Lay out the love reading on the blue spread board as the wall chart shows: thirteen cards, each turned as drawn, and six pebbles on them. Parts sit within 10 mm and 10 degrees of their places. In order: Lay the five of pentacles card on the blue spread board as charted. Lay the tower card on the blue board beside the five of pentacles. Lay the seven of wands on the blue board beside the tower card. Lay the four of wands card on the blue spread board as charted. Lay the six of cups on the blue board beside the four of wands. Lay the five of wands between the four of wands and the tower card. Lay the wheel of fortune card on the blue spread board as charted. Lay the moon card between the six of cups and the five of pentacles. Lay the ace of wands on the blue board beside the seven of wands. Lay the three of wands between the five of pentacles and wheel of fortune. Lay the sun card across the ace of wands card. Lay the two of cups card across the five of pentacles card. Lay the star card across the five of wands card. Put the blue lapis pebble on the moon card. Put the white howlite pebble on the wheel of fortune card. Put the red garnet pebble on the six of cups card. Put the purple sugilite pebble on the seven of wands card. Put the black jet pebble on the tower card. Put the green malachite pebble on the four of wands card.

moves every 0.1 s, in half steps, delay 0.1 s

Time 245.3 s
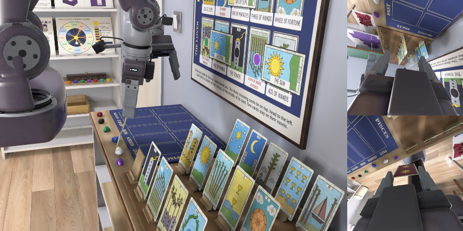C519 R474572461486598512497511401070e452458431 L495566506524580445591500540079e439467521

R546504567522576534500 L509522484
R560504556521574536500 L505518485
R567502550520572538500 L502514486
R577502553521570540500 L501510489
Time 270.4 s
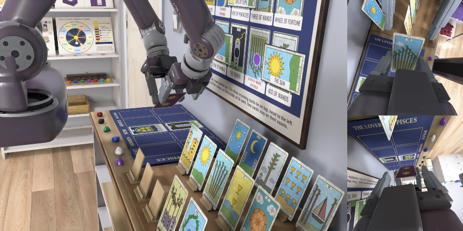C519 R505570482477576561410506458087e477472430 L499579502527581447411500455069e442477519

R507504374486460449500 L510530608513450526500
R505510373478452446500 L513538607514442533500
R504512376472444450500 L512540600514438533500
R502510380469438457500 L510538593514434533500
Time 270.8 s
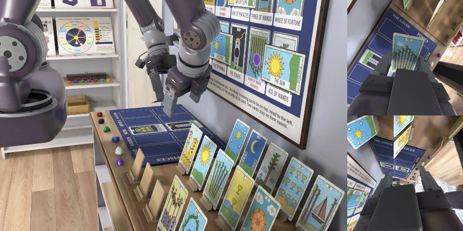C519 R507571458490586549430529435076e471467421 L501584522527589462430491429069e445479525

R500510379465434466500 L509538592514432533500
R500510379462434474500 L508536589514434531500
R498508374462430483500 L509538592515434529500
R498508369464428492500 L509540596515434529500
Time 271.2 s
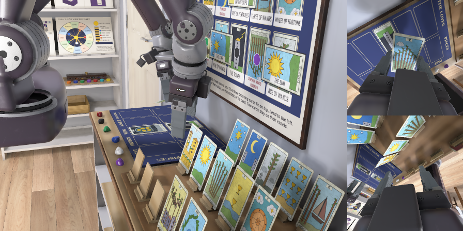C519 R508573433498597525476524406076e466464415 L503592542518597481475486404069e451485531

R497514367469434501500 L510544599516436527500
R496520370475444506500 L508550598516442523500
R493530404483462508500 L506550573513460515500
R492538441489480506500 L502544543508478506500
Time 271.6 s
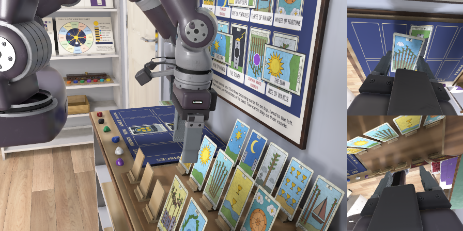C519 R508577402492600501527503404076e470466407 L505603565502600497527497404069e459502540

R494526471494490504500 L500526520505492502500
hold
R496500498498500499500
hold
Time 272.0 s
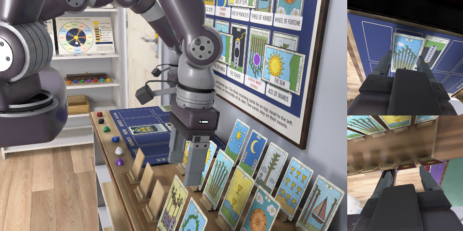C519 R507581397490599497533501406076e472468406 L505608569500600500532500405069e460505541

hold
hold
R496510498498500499500 L501514498
R495520498 L499530497
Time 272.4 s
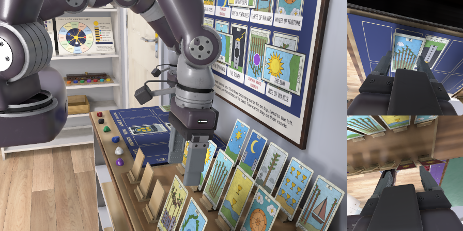C519 R507581397490599497533500406076e472468406 L505608568500600500532500405069e460505541

R495520498 L499538497
R496514498 L500536500
R496508498 L498522499
R496504498 L497508501
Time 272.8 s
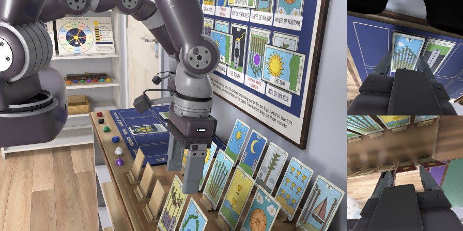C519 R506586397490599496533499406076e474471405 L506617568500600500532500405069e461512541

hold
R497500501 L498498499
hold
hold
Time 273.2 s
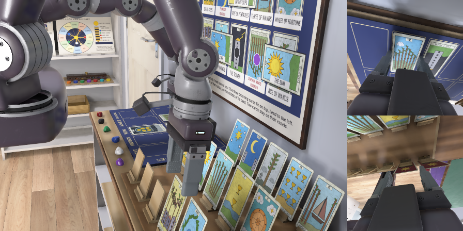C519 R506586397490599496533499406076e475471405 L506617568500600500532500405069e461512541

R498498499
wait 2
R496510498
R495520498
R496516498
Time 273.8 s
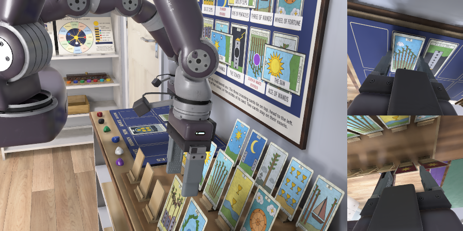C519 R506587396491599496533499406076e475472405 L505617568500600500532500405069e461512541

R498508499
hold
hold
R497498501500500500493 L498498499500500500504
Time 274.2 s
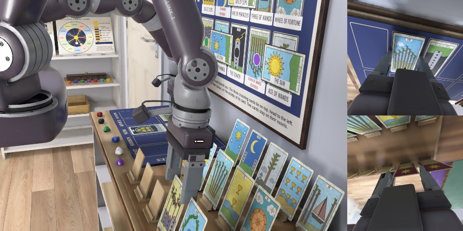C519 R506590396490599496533499406076e477473405 L506617568500600500532500405069e461512541

hold
hold
R498498499
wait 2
R498498499499500502500
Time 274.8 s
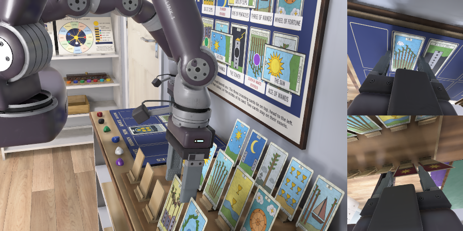C519 R506590396490599496533499406070e477473405 L506617568500600500532500405073e461512541

hold
hold
hold
R499486502503500499500 L496484500
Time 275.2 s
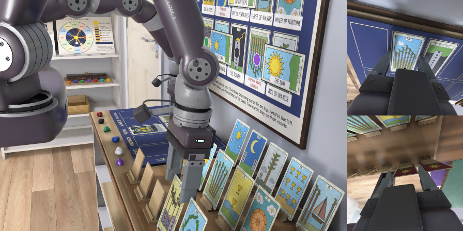C519 R506590396489599496533499406070e477473405 L506617568500600500532500405073e461512541

R499472502 L495468498
R486454496501500498500 L493450481497510497500
R469440497503504497500 L491442461494522493505
R450428519507516494500 L490438440491536487500
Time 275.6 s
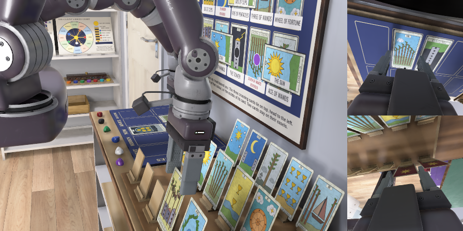C519 R505584396490599497533500406070e473470405 L505611567501600499530499404073e460506540

R435432550510530492500 L490442425488546483500
R438456588516544494500 L489448423487552481500
R446480618521552497500 L489454423486556478500
R453494630526558505500 L491460428487556476500
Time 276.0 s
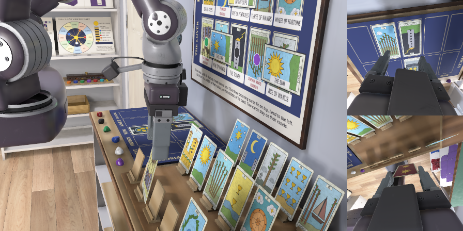C519 R492571410497600508508508401070e452458411 L503598550513599489492490401078e453489533

R456496634531562514500 L493460429487556474500
R459496637533564524500 L491458428487556474500
R466496636531564534500 L489458427488554473500
R489500636529562542500 L490456425488554473500
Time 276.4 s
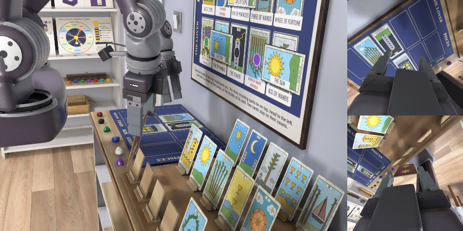C519 R483571439494596529461524411070e451458418 L502589535523594474450488414078e447481528

R514504632527558547500 L490456425488554473500
R542506625523552546500 L489454418486552472500
R562508619519550544500e552528526 L487452413486552472500e484476477
R570510611517542539500e587556546 L488458415488544479500e494486489
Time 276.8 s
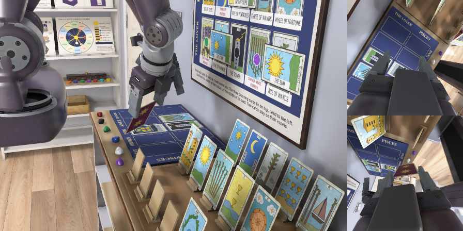C519 R487572464481586547425518436070e463464425 L500581520528587459423495437078e443478525

R569512604515532535500 L486468419487534485500
R557510581511522525500 L495486438491520491500
R538508552506514511500 L499504460494508499500
R517502525 L498504481
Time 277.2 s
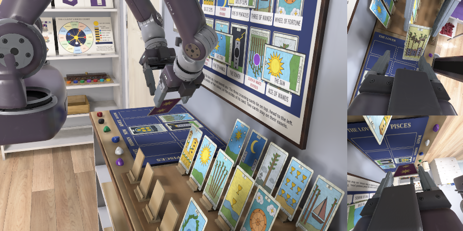C519 R501574485472576559410501457070e479475435 L498575504526580446409501458078e442475520

R503498508502502501500 L496502494
hold
hold
hold
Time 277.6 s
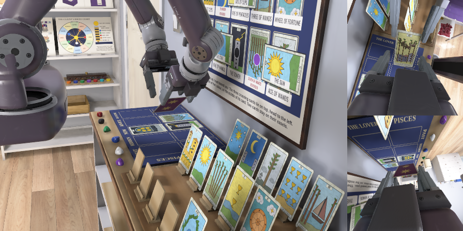C519 R503574489473575560409500459070e480477436 L498576502525580445409500459078e443476519

R498500499
hold
hold
L501508489502500501500
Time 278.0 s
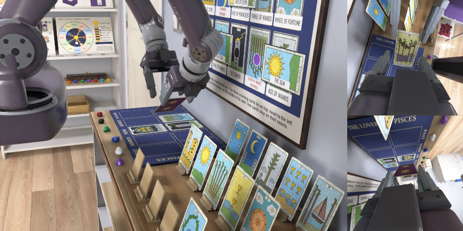C519 R503575489473575560409500459070e480477436 L498576502525580445409500459078e443476519

L503520479
L505528474502500501500
L506528477
L504516486
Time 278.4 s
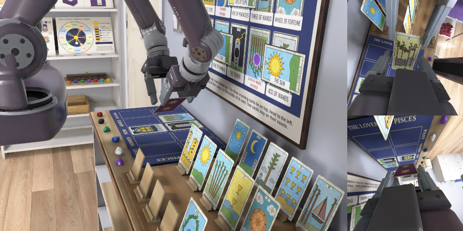C519 R503575489473575560409500459070e480477436 L500581498524580446409499459078e445478518

L500506496
L498500499
hold
L498498499500500500490
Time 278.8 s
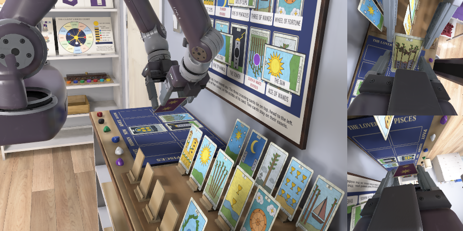C519 R503575489473575560409500459070e480477436 L500582497524580446409499459078e447480517

hold
hold
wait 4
L498498499503500499500
hold
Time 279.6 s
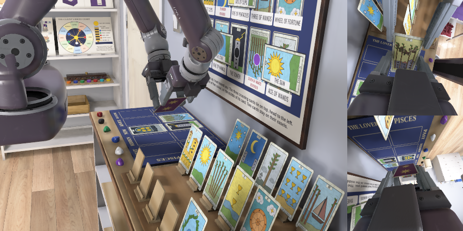C519 R503575489473575561409500459070e480477436 L500582497524581446409500459069e447479517

L498498499500500500500
hold
hold
R497498501502500501517
hold
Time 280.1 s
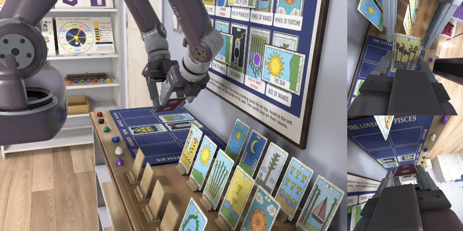C519 R503575489473574561409500459072e481477436 L500582497524581446409500459069e447479517

R498498499
R500496496501500498500 L497496501
R506480483501500494500 L493478515501498498500
R514466469499496488500 L494466528501492498500
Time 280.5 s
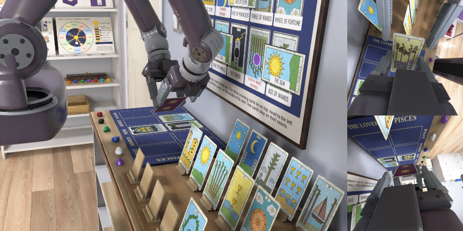C519 R503574488473574561409501459087e481477436 L500582497524581446409500459069e447479517

R518472460494478469500 L515494529506472516500
R520492461490458449500 L544532524509452537500
R523504464484444444500 L555548519512438545500
R521510468480440447489 L549546514513434543500
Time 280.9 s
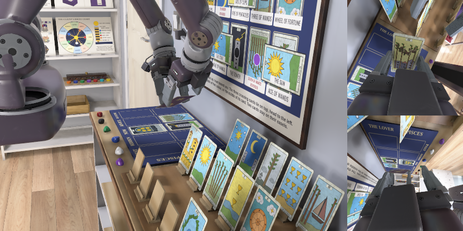C519 R508570479484585550427524436087e475471432 L507584504521588458428485432069e451480517

R519510469477438450500 L539542511517432539500
R514510469474436455500 L535540510519432535500
R514510469472432461500 L537538510521430532500
R516514470470430464500 L537542510522428530500
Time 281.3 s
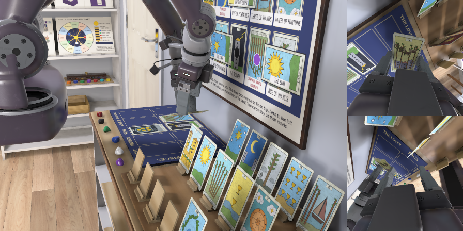C519 R512573472495596529475527407076e472469434 L515593506511597478476482405069e461487512

R518518471468430470500 L541546512524428524500
R517520473465434475500 L541550512524432520500
R514528480471446482500 L533554509520446514500
R508536488481462489500 L524550505515466507500
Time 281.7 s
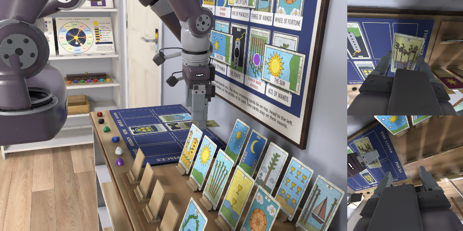C519 R516578467505600507524505403076e472471439 L524604508501600497525497403069e470502507

R503524493489482495500 L513530501508484502500
R499506497496494498500
hold
hold
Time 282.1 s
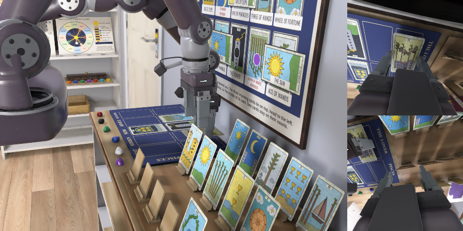C519 R517581466506600503533501405076e473473441 L526608509500600500532500405069e472506506

hold
hold
R497510501 L501514498
R497518501 L501528498
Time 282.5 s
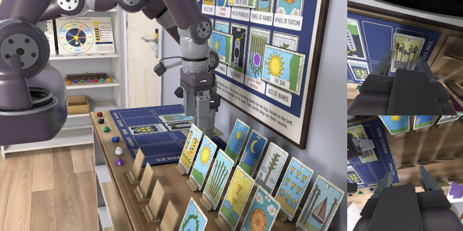C519 R517582466506600503533501405076e473473441 L526609509500600500532500405069e472506506

R497518501 L499536497
R497514501 L498534499
R497508501 L498522499
R498504499
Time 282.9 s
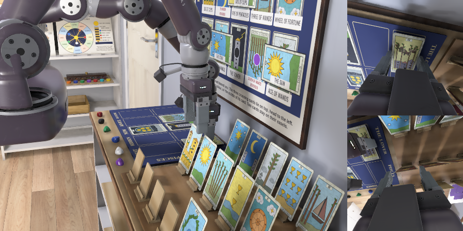C519 R517586467506600503533501405076e475475442 L526616508500600500532500405069e473512506

L497500501
R498500499
hold
L498498499
hold
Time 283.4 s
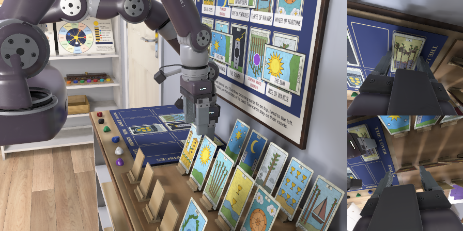C519 R517586467506600503533501405076e475475442 L526617508500600500532500405069e473513506

hold
R498510499498498499500
R497520501
R497516501
R500506500501500498500
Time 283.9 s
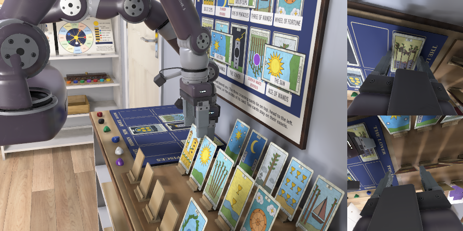C519 R517589467506600502533500406076e476477443 L526617508500600500532500405069e473513506

hold
hold
hold
R497498501500500500492 L498498499498500499504
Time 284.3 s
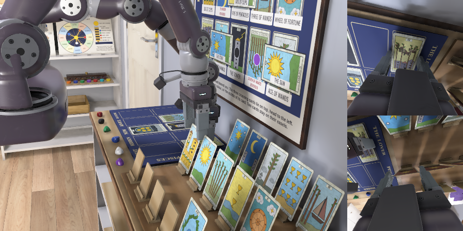C519 R517590467507600502533500406076e477478443 L526617508500600500532500405069e473513506

hold
L497498501500500500500
hold
hold
L498498499499500502500
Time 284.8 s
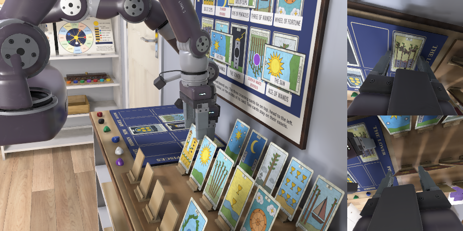C519 R517590467507600502533500406070e477478443 L526617508500600500532500405073e473513506

hold
R498498499499500502500
hold
hold
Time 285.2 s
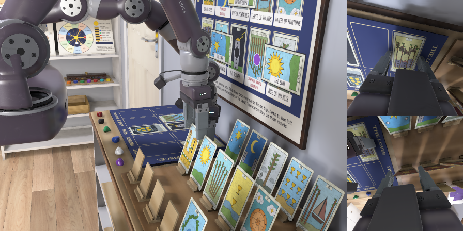C519 R517590467506600502533500406070e477478443 L526617508499600499532500405073e473514506

R500488500501500498500 L496478498501500498500
R501476503503500499500 L492456498501496498500
R492460498 L477436496493474497500
R478448494502504501500 L465428495483448494505
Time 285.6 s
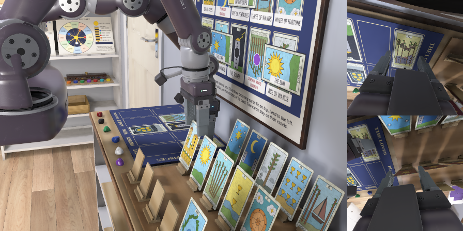C519 R517586467506600503533501406070e476476443 L525611508500600499535499406073e472509506

R465442495513530506500 L461430493476432495500
R457442498525556513500 L461440493472426498500
R459454508528568520500 L462448491471428502500
R466466522528572526500 L464452492469428506500
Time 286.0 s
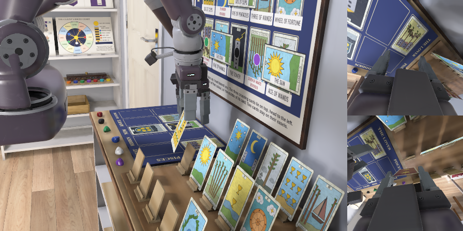C519 R510574466503599514506514401070e468467436 L517597507509598483575483436078e465492510

R472478533525572531500 L468454494469428510500
R476488542525570536500 L465454495466430511500
R479496545521566540500 L464452492466432513500
R483500547519566544500 L459450492464432516500
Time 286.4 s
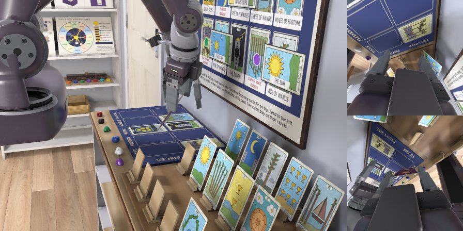C519 R504571475490593535446525420070e468466433 L509586505517592465598480495078e455480515

R490508550518566548500 L454442490462434520500
R495514548514560551500 L450442488464440521500
R502520545509546542500 L461462484475462517500
R505522537506532529500 L475486482486482511500
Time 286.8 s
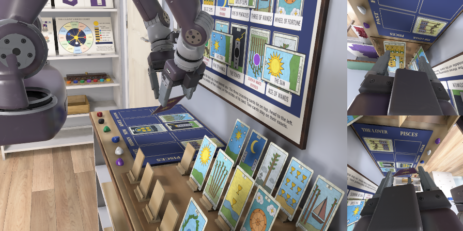C519 R503573484479585549414508450070e474471435 L501576503523585453593495536078e447473518

R503514521504516515500 L488496488
R501504507502506505500
hold
hold
